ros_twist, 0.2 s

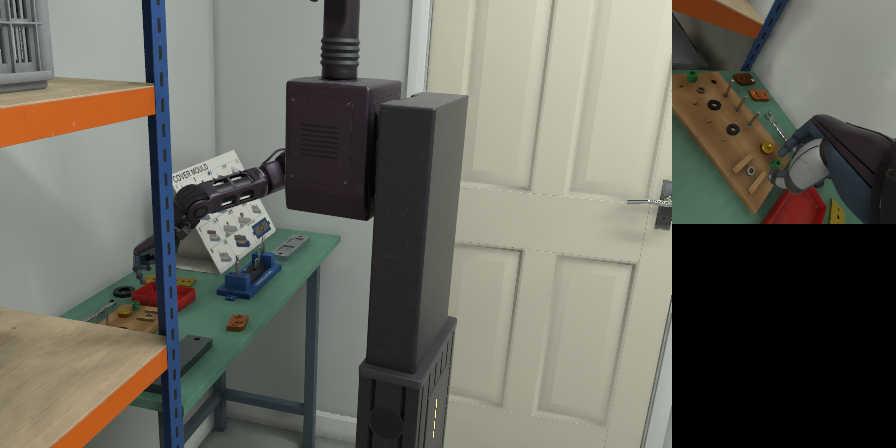R 509 -49 112, 0 1 -100, 90 43 1, 10, tips 12 24 104, 13 55 106, 5 37 62, -8 34 55, -18 33 50. Base. Camera -370 1015 663, 36 -88 -30, -92 -39 4

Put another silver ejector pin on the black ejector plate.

twist: {linear: {x: 0.033, y: 0.231, z: 0.003}, angular: {x: 0.02, y: 0.02, z: -0.28}}
gripper: {position: 0.010}
thumb: {thumb_x: 0.000, thumb_y: 0.000, thumb_z: 0.000}
index: {index_x: 0.000, index_y: 0.000, index_z: 0.000}
middle: {middle_x: 0.000, middle_y: 0.000, middle_z: 0.000}
ring: {ring_x: 0.000, ring_y: 0.000, ring_z: 0.000}
little: {little_x: 0.000, little_y: 0.000, little_z: 0.000}
cmd_vel: {linear: {x: 0.000, y: 0.000}, angular: {z: 0.00}}
